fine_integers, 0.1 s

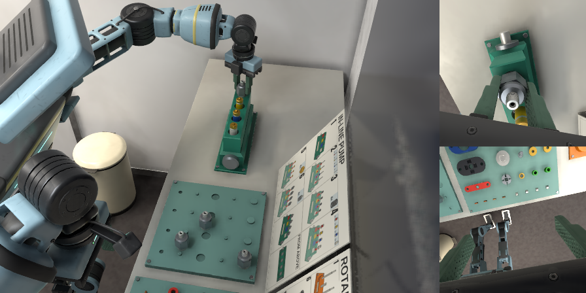R 423 -279 378, 0 0 -100, 0 -100 0, 110. L 547 572 132, 1 1 -100, 88 -47 0, 33. Base. Camera 675 -589 982, -13 71 -69, 99 17 -1
42343,-27948,37794,31374,-35,10,11000,54672,57245,13231,-26889,-16187,-202,3266,0,0,0

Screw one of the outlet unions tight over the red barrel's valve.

42278,-28004,37792,31380,-33,17,11000,54408,57091,13231,-29941,-9037,-4,32,-4,10,2
